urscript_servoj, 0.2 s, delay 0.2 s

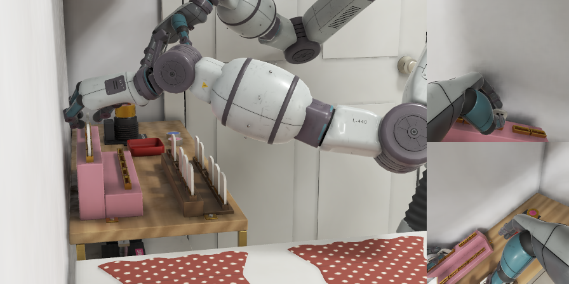R joints 44 44 -29 120 44 -81 107, 676 -154 261, 20 73 -65, 70 -57 -43, 119, tips 21 -14 152, 30 130 154, 6 130 155. L joints 42 21 -19 91 35 -48 54, 858 113 181, 30 -72 -63, -94 -33 -8, 18, tips 21 -39 153, 30 -77 155, 6 -77 155. Torso joints 538. Base. Camera 791 1537 482, -13 -96 -25, -99 14 -1
servoj([0.7727, 0.7598, -0.4995, 2.1011, 0.7701, -1.4171, 1.8705]) # right
rq_move(0) # right
set_thumb([0.021, -0.014, 0.152]) # right
set_index([0.030, 0.130, 0.154]) # right
set_middle([0.006, 0.130, 0.155]) # right
servoj([0.7336, 0.3650, -0.3373, 1.5800, 0.6167, -0.8369, 0.9352]) # left
rq_move(217) # left
set_thumb([0.021, -0.039, 0.153]) # left
set_index([0.030, -0.077, 0.155]) # left
set_middle([0.006, -0.077, 0.155]) # left
set_torso([0.538])
set_base([0.000, 0.000, 0.0000])

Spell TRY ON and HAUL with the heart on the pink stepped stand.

servoj([0.7746, 0.7589, -0.5002, 2.1033, 0.7686, -1.4197, 1.8723]) # right
servoj([0.7301, 0.4250, -0.3158, 1.6682, 0.6671, -0.9016, 0.9571]) # left
rq_move(212) # left
set_thumb([0.021, -0.038, 0.153]) # left
set_index([0.030, -0.079, 0.155]) # left
set_middle([0.005, -0.078, 0.155]) # left
